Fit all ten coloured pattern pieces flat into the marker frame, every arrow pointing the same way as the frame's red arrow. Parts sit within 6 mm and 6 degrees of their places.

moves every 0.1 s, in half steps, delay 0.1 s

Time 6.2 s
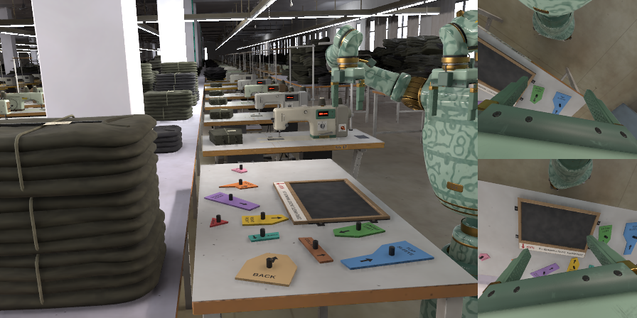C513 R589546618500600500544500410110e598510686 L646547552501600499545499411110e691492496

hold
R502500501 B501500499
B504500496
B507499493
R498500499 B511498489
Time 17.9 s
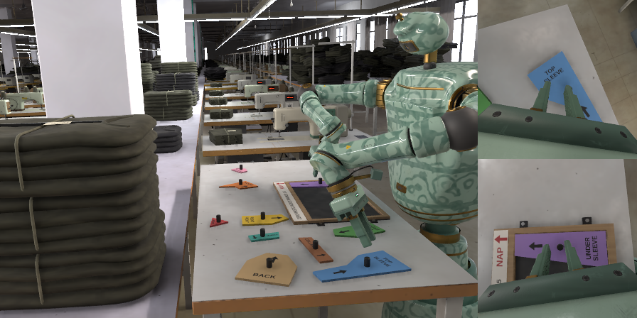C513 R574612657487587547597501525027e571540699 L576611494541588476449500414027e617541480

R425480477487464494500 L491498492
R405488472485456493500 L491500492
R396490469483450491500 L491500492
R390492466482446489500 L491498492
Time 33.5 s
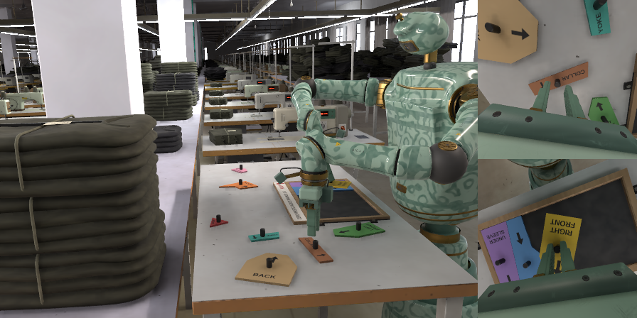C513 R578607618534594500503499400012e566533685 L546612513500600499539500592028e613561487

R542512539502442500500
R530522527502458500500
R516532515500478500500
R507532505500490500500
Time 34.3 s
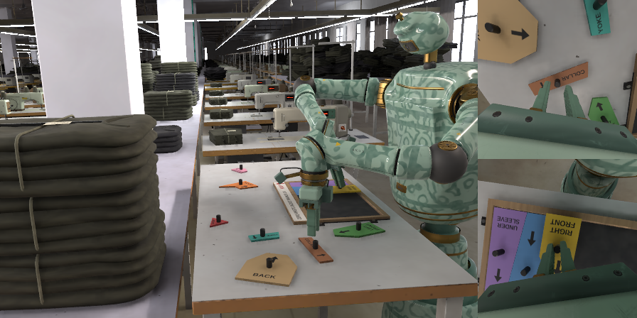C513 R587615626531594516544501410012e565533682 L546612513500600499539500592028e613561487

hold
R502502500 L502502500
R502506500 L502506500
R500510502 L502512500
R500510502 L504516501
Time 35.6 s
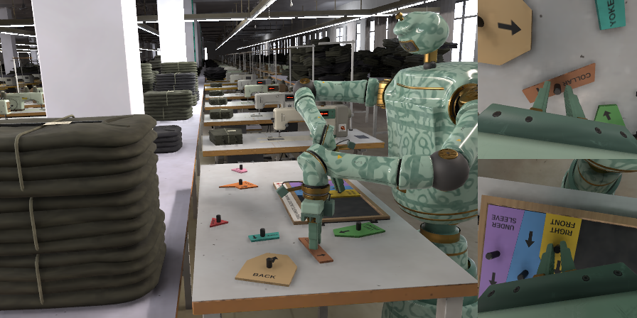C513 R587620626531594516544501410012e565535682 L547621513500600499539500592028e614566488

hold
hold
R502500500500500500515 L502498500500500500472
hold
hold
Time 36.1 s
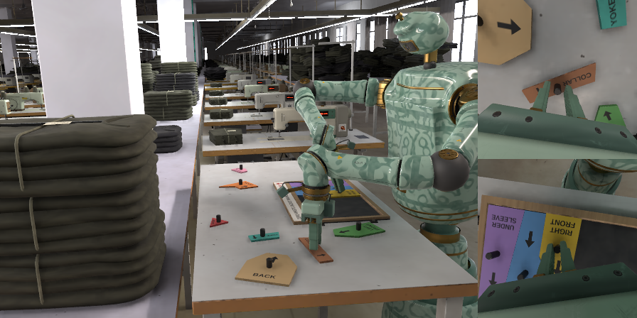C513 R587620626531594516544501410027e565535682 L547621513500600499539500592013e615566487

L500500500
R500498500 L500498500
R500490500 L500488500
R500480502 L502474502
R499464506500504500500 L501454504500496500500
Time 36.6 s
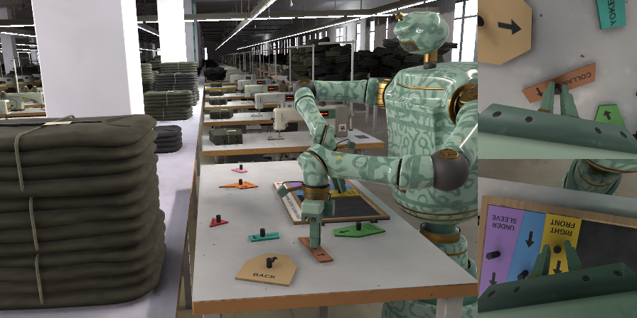C513 R587619626531594516544501410027e565535682 L547620513500600499539500592013e615566487

R494452509500510500500 L502442511500488500500
R484458522500526500500 L504450527500476500500
R470470536500542500500 L503464543500462498500
R457484552500560498500 L504480563500444498500
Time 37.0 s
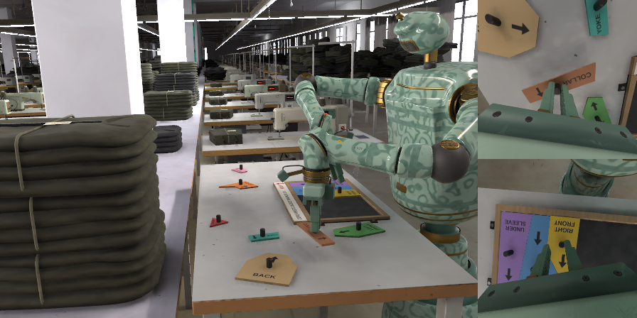C513 R585610629532594512535500406027e567530688 L548610516500600499530501596013e613560486

R445496564500574498500 L506492576500428500500
R437500573500582500500 L508498584500420500500
R433500576500588500500 L509500591502416498500
R430500578500590500500 L509500593502414498500
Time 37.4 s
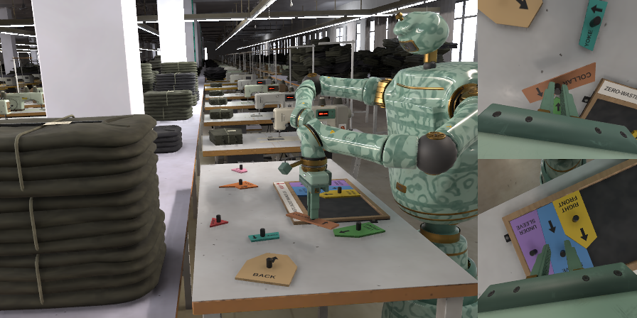C513 R571608645534594490473500404027e582533714 L549608535500600499471501596013e605555492

R430500580502590500500 L507498592502412500500
R428500579502590500500 L507498590500412500500
R426500579500590502500 L509500591500412500500
R426500581500588502500 L507500590502414500500
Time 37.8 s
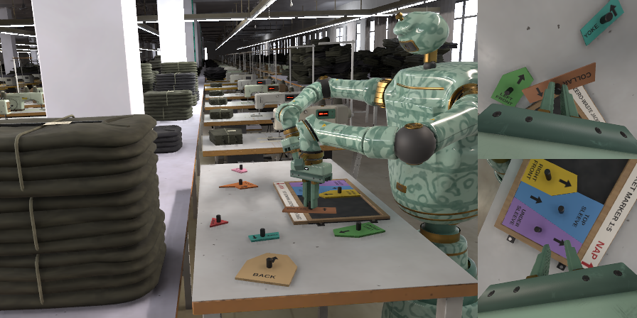C513 R556609663520594471417500445027e597537727 L550608555500600499418501557013e597551502

R425498583502590500500 L507498590502414500500
R423498583502590500500 L509498591500412500500
R423500583500590502500e524500514 L509498591500412500500
R425500587500590502500e517498509 L509500591502412500500
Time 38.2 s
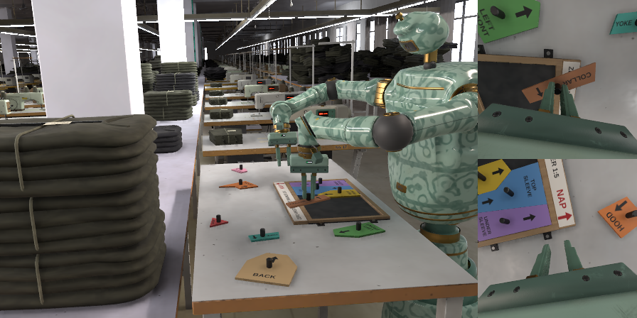C513 R539609682497594465401501511027e604539732 L552608575499600499400499494013e589545517

R424498589502590500500 L510500589502414498500
R425500587502590500500 L508498584500418498500
R425500587502590500500 L507500578500426500500
R429502588502588500500 L506506564500440502500
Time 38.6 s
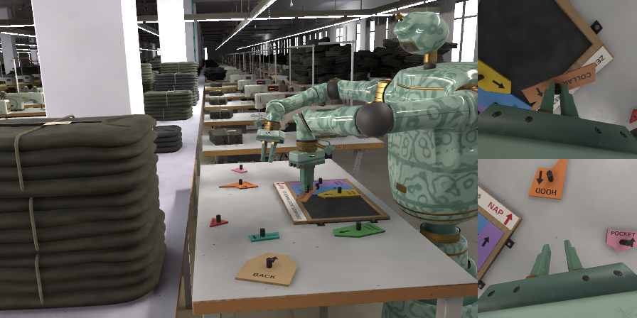C513 R525609699478594474425501566027e605539732 L553608592500600498420499440013e586542530

R433506584502584500500 L505516545502454500500
R442510569502572500500 L504526527502470500500
R453514553502558502500 L502532512500486500500
R468512535502540502500e471498481 L501528504
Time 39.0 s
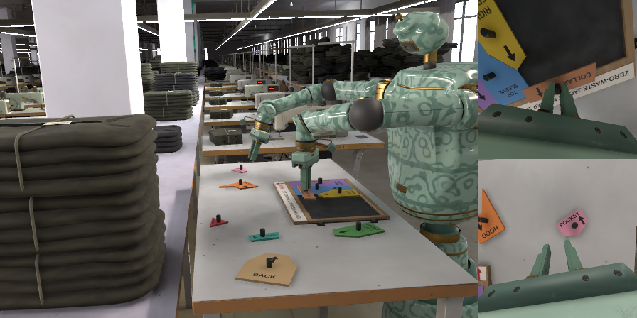C513 R510611720467594494484500599027e597540727 L554613603500600498447499415013e584542541

R481506519502522500500 L502518502
R491500507502510500500 L502508500
R498500500
hold
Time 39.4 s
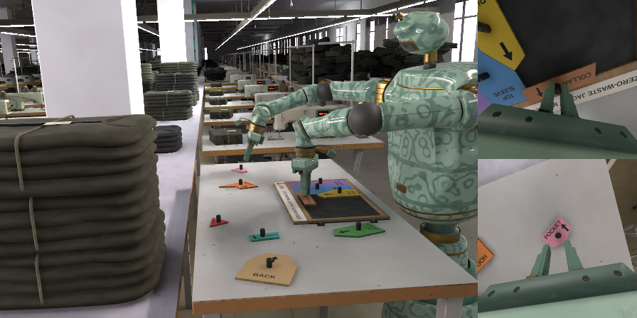C513 R507613724466594500500500600027e594539725 L554616604500600498448498415013e585544542

hold
hold
L500498498
R500500498
L502498498
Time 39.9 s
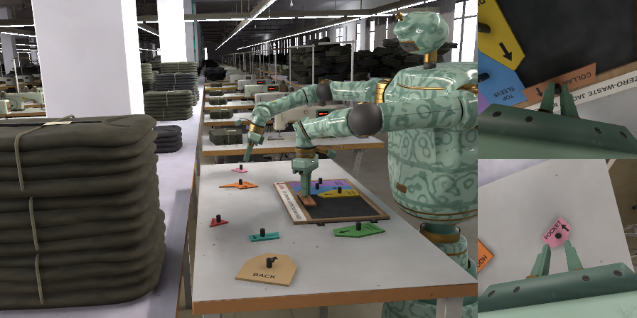C513 R507613724466594501500499600027e594539725 L554616604500600498448498415013e585544542

hold
hold
hold
R500500500 L502502498
R498504502 L502506498502500500500
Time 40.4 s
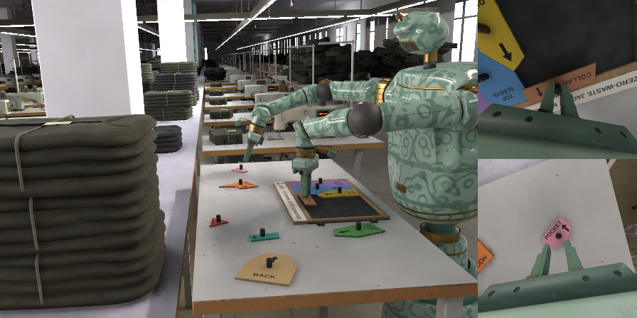C513 R506613724466594501500499600027e594539725 L554616604500600498448498415013e585544541

R493510503 L502508498
R489516504502500500500 L504508499
R487520506 L504510499500498500500
R485522504 L502510500
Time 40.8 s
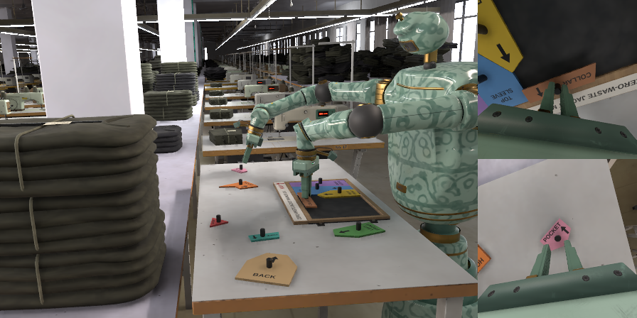C513 R505615725466594501500499600027e592540724 L555618603500600499448499415013e585545540

R486522502 L500508502500500500500
R488518500 L500504502
R492512501 L500502502
R498506502 L500502500
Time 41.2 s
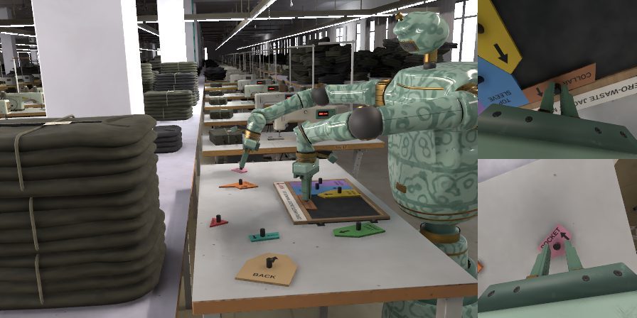C513 R502620725466594501500499600027e588543720 L555620603500600499448499414013e585547541

L500502500
hold
hold
R500500500500500500472 L500500500500500500515
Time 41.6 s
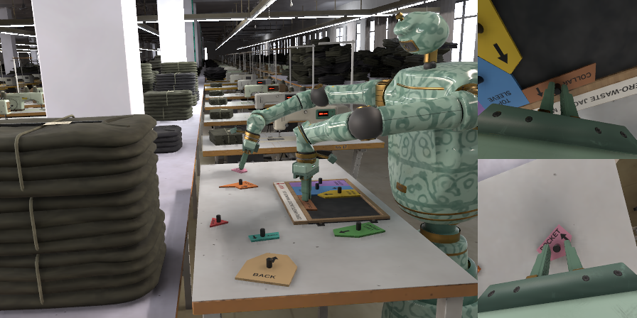C513 R501621725466594501500499600027e587544720 L555620604500600499448499414013e585547541

hold
R500498498
hold
R500492500 L502494498
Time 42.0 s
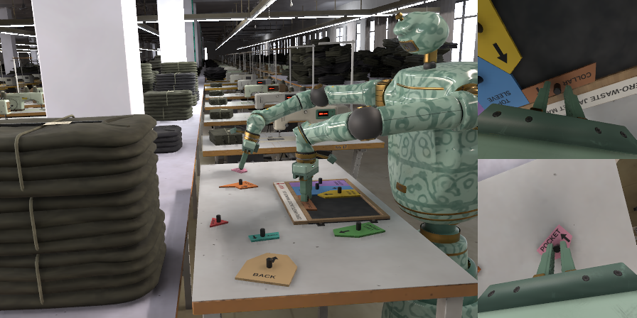C513 R501621725466594501500499600012e587544720 L554621604500600499448499414028e585547542

R500482500 L502486498
R503464496 L500470498
R508444491 L499454496500502500500
R515442480500504500500 L496452489500510500500
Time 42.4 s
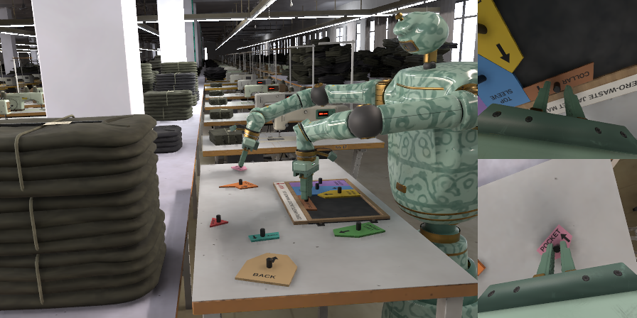C513 R501615725466594501500498600012e589540722 L554616603500600499448499414028e584543540

R527454460500506500500 L491462480498518498500
R539472437500508500500 L485478467497526495500
R550488417500512498500 L479492458497534495500
R559498402498514498500 L474500449495538495500
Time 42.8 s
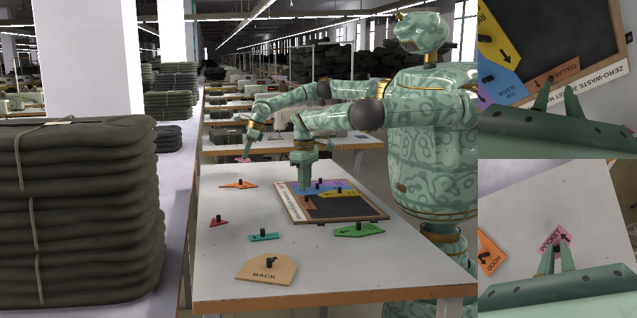C513 R506607716465594503505498600012e594537725 L552609599502600498438499422028e585541538

R564500393498516498500 L471500444493542495500
R567502389498516498500e496490497 L473500445493546495500
R567502388498516500500e486486489 L471500442492546497500
R569502388500516498500 L469500442492544499500
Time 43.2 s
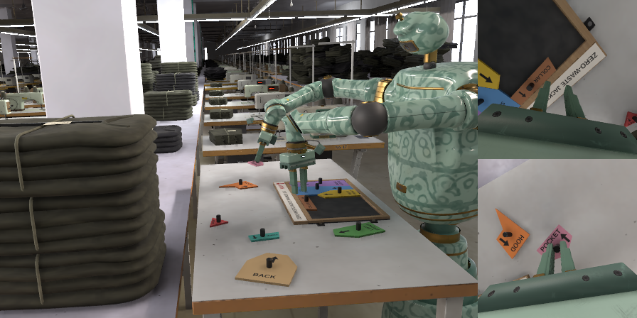C513 R519607694466594507516499599012e596535727 L546609587505600492416500446028e585543534

R569500388500516498500 L469500442492544499500
R567502388500516498500 L469500442490544498500
R567502388498516498500 L469500444490544498500
R567502389498516498500 L469500444492546501500
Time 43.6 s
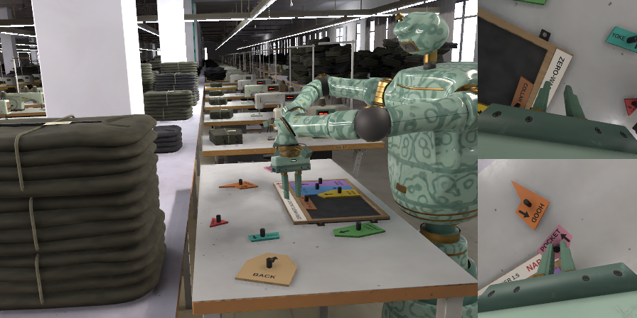C513 R534607669466594512529499596012e588533720 L539609574503599485403500478028e586545530

R569502390500516498500e431490416 L469500442492546501500
R567500389500516500500e432490399 L469498444490544500500
R567500388500516500500 L467498444489544502500
R567500391500516498500 L467500444491546505500
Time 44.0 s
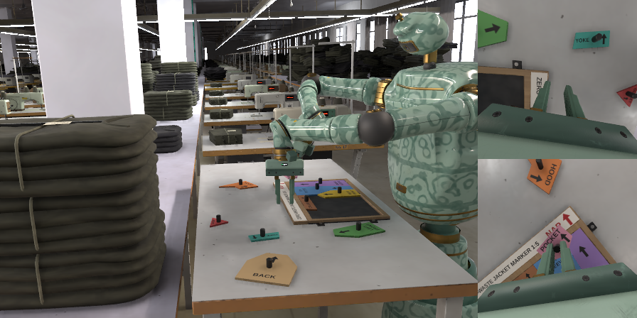C513 R548607644468593515541499591012e574531703 L532609562498597478401501512028e587547526

R563500399500516498500 L467500444491546505500
R553504413498512500500 L466500446491544505500
R542512432498510500500 L468502448493544505500
R528522456 L471506455493540505500
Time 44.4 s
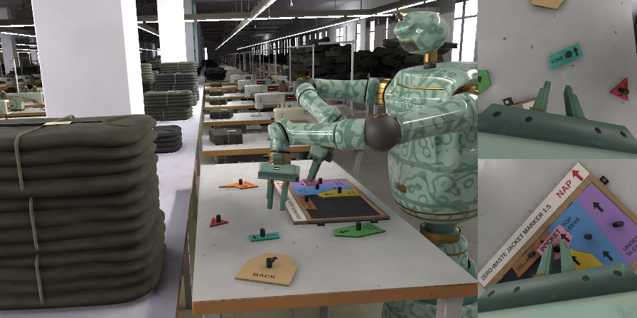C513 R561607621470593519551499586012e564534678 L524609549487596474411500545028e589550520

R516532474500502500500 L476510462493532505500
R506532489500502500500 L482510473495524505500
R502522498 L488506484497516504500
R502512502 L495502491500508502500
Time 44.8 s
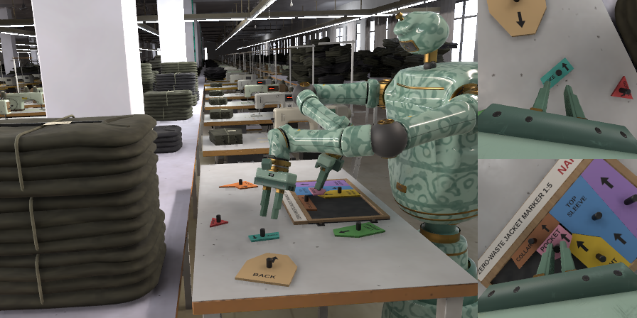C513 R565614614470593520554499584012e562539668 L519612541478594474425501567028e591553515

R500504500
R500500500
hold
hold
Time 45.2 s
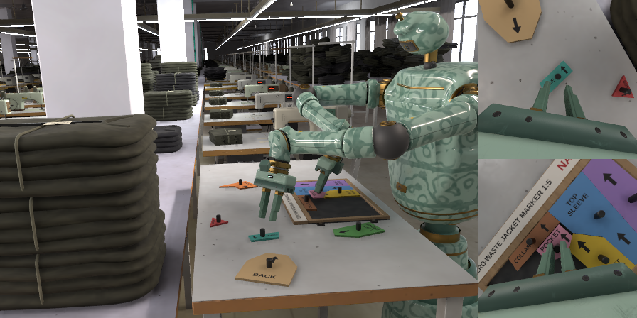C513 R565616614470593520554499584012e562540668 L518612540476594475428500569028e591553514

hold
hold
R502498502
L500500502
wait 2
L502498500
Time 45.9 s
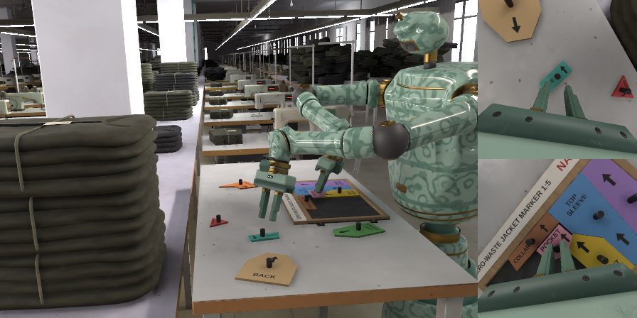C513 R565615615470593520554499584012e562540669 L518612540476594475428500569028e591553515

R500500500
R500504500 L500500498
R500508500 L499504496
R500510500 L497510493
R500510500500502502500 L495516491498500500500
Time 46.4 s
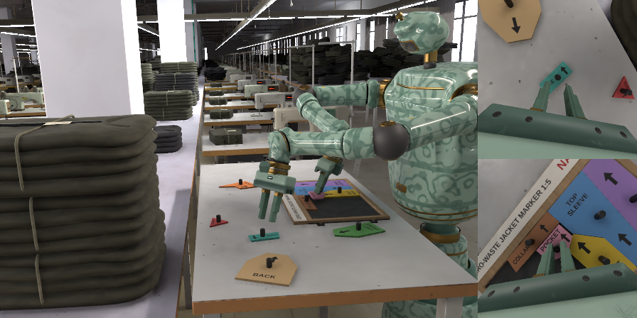C513 R565617615470593520554499584012e562541669 L517613539476594475428500569028e591554514

R500510500 L492520488
R500510500 L490522486
R500506502 L492520487
R499502506 L493516491
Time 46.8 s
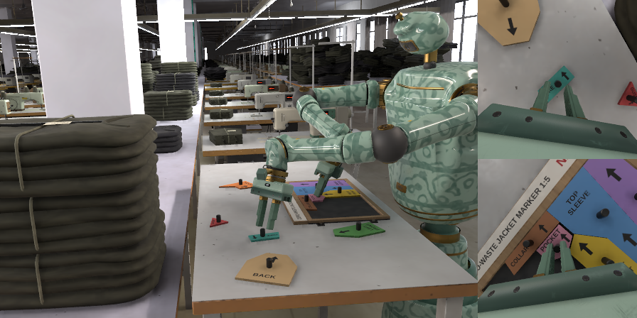C513 R565619615470593520555500584012e562543668 L515618536477594474428501569028e591556516

R499500506 L495510495
R499500506 L496506497
R499502504
hold
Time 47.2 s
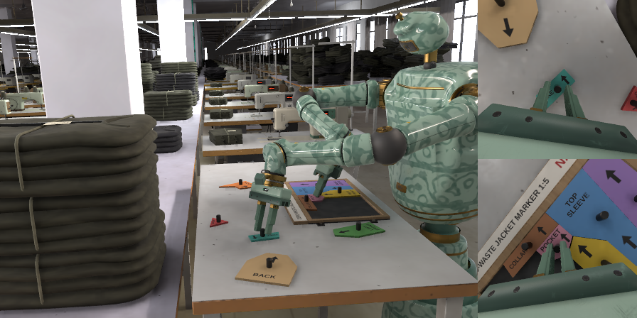C513 R564620616470593520555500584012e562543669 L514620535477594474428501569028e591557517

R502502500
hold
hold
R502500500500500498515 L502500498500500500472
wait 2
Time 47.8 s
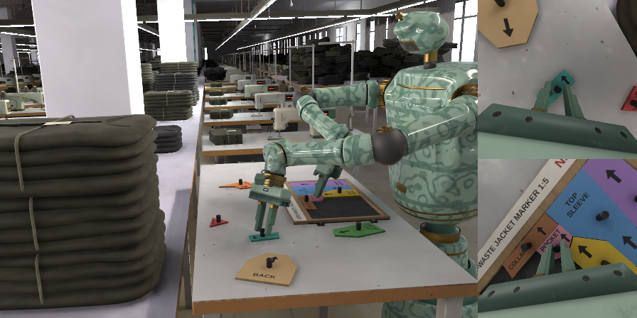C513 R564620616470593520555499584027e562543670 L514620535477594474428501569013e591557517

hold
R500494500 L500492502
R500486500 L500482502
R500472502 L504464503500502500500
R495456505 L509446508500506500500
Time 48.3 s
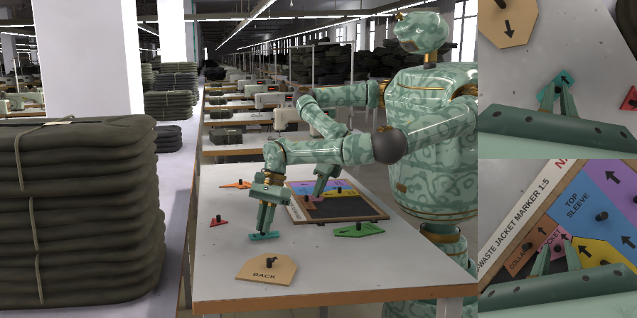C513 R564619616471593520555499584027e562542670 L514618535477594474428501569013e591557517

R484452513498504500500 L519442521500516500500
R467462527498510500500 L532456540500532500500
R449480540498516498500 L547474560500550500500
R431492551497520495500 L565488584500568498500
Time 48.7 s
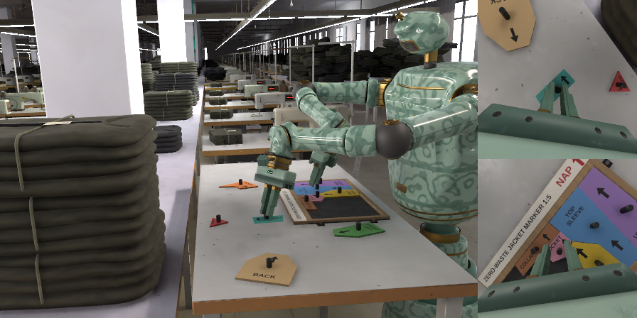C513 R560610619472594520558500582027e563536676 L518608540473594478438501578013e592552511

R421498562497522495500 L579498598500580498500e517506468
R414500567497524495500 L588500608500588498500
R410500568496526497500 L593500611500590498500
R408500568494526497500 L593500611500590498500
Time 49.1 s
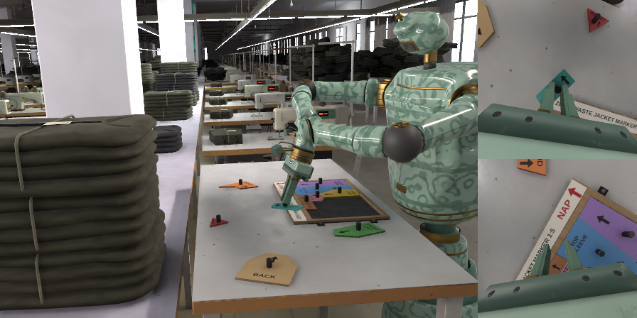C513 R543609633479595522571499571027e567536688 L535606561466594496492501600013e596553505

R408500568494526497500 L591502608500590498500
R407502570494526497500 L590502604500586498500
R410504566494524497500 L578506590500572498500
R412506565496524499500 L563512571500558498500
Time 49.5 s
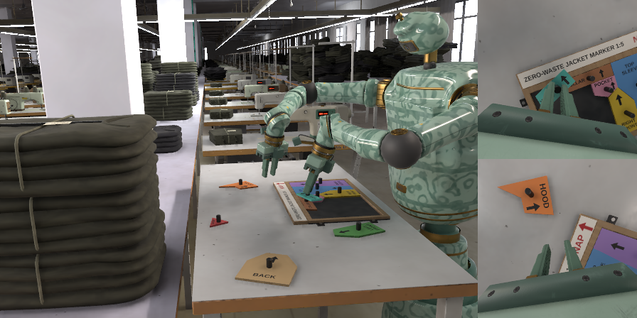C513 R523609648487597521583499555027e569538694 L554607584471594517555502583013e596558507

R419510558496522499500 L545522548502540498500
R433514548496518499500 L524532526502522500500
R450514534498514502500 L511532510500510500500
R468510519500508502500 L504524503
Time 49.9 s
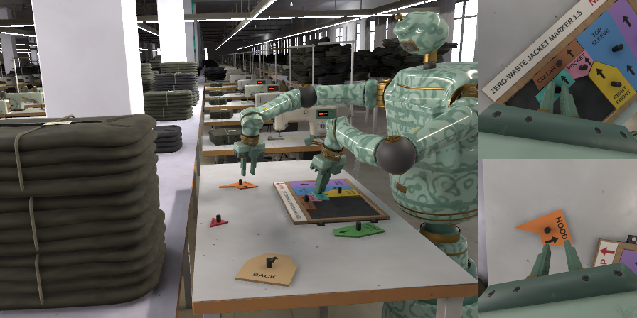C513 R505612662493598520591499540027e567542691 L564612595479594525579501562013e595563512

R484506510500504500500 L502514500
hold
hold
hold
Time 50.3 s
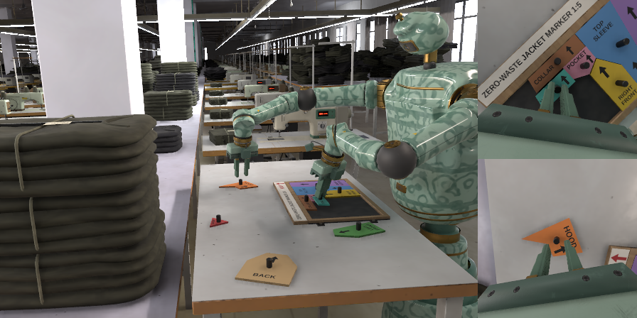C513 R501613665494598519593499536027e566544687 L565615596480595525579501561013e595565512

hold
R500502500500500502500 L502504500
R500504500 L502508500502500500500
R500510502 L502510500
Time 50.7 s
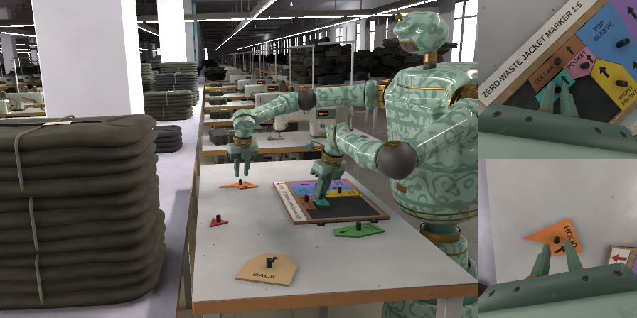C513 R501614665493598519593499536027e566544688 L565616596480595525579501561013e596565512

R497514504502500500500 L500508500502500502500
R497520506 L500510500
R497522508 L500510500
R499520506500500502500 L498508500
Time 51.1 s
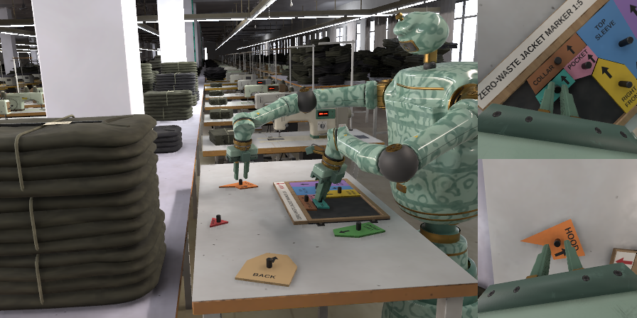C513 R500617666493598520593499536027e566546687 L565618596479594527579501561013e597567512

R499516504 L496504501
R499510504 L498502502
R500504502 L500502500
R500502500
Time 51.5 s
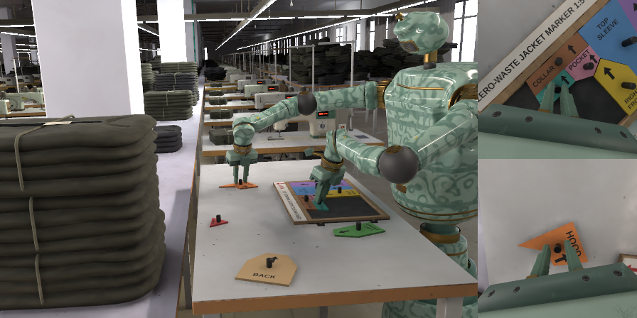C513 R500621667492598520593500536027e566548687 L564619596479594527579501561013e597568512

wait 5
L498500498
hold
hold
R500498500500500500473 L498502498500500500515
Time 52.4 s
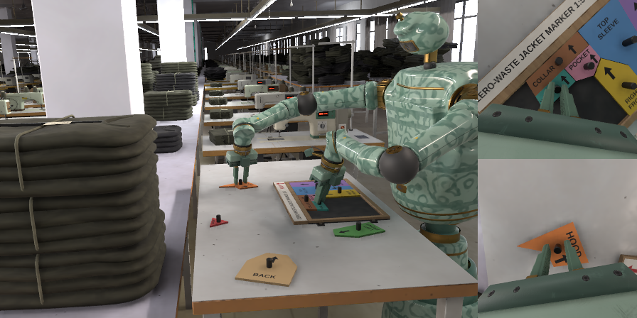C513 R500621667492598520593500536027e566548686 L564620596479594527580500561013e597568512

hold
L500500500
R502500500
hold
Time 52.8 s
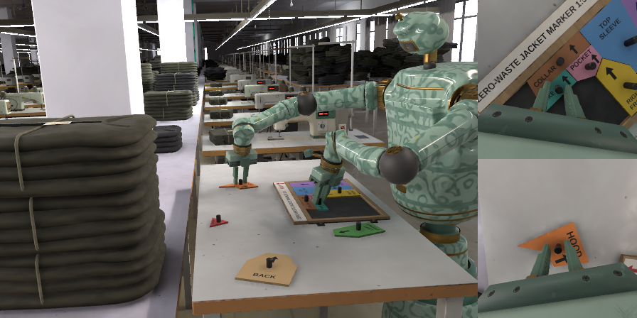C513 R499621667492598520593500537019e566548686 L564620595479594527579500561028e597569512

hold
R502494500 L502494500
R502482500 L502486500
R503464496500498500500 L500472498500498500500
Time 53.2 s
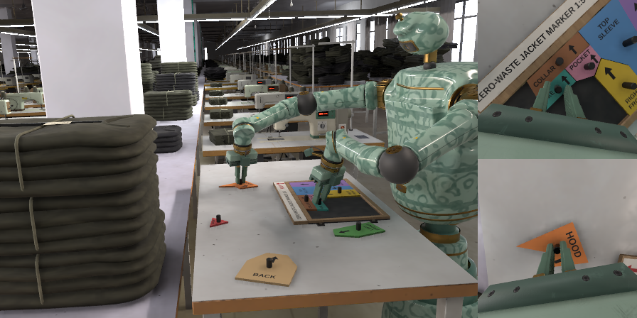C513 R500620667492598520593500536012e566547687 L564618596479594527580500561028e597568512

R505446493500494500500 L499456492
R515442480500484500500 L491454480500492500500
R526454464500468500500 L484464465502486502500
R540472442500452500500e505474517 L475478443502480502500
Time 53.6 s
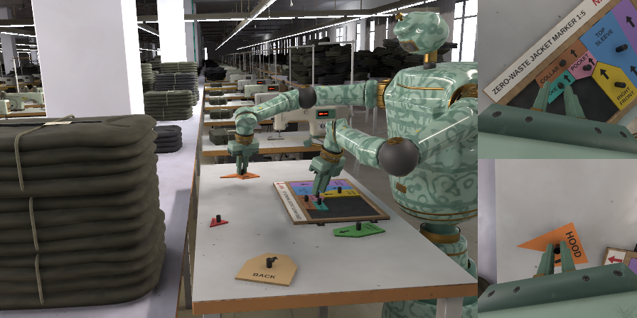C513 R502610664490598519589500545012e567542690 L562610592478594526577500564028e596563510

R554488422500436500500e504480513 L466490423502474502500
R562496407500424500500e503486507 L460498412504468503500
R569498400498418498500 L457500404504464503500
R572498394498414498500 L456500399502462502500
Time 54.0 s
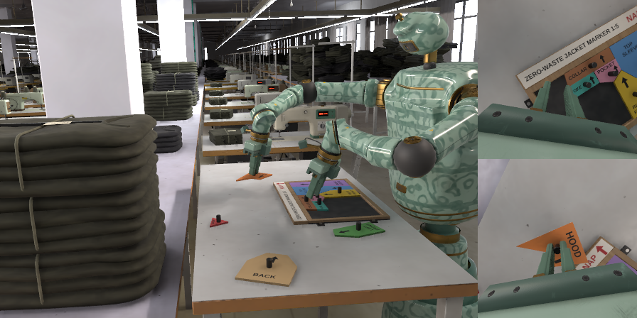C513 R513607645482598512555500583012e568537693 L554609575471593523561500579028e601561499

R573500392498414500500 L454500399501464504500
R573500392498414500500 L454500399501464504500
R575500393498412498500 L456500397501462504500
R577500393500412498500 L456498397501462504500
